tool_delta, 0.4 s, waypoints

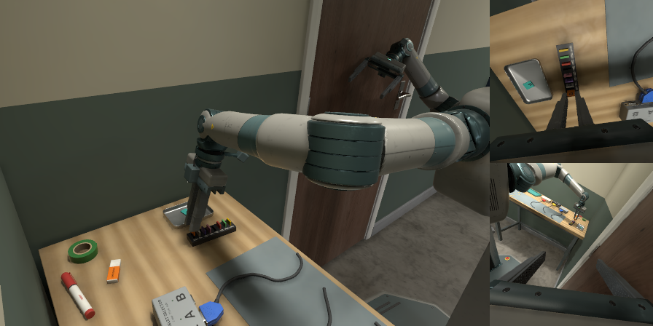R 483 274 1209, -66 48 -58, -74 -28 61, 128. L -110 503 627, -22 97 -13, 52 1 -85, 19. Camera 1409, 2 46 89, 100 -4 0

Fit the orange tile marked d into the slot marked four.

R500500500500500500500 L529499479499499500490
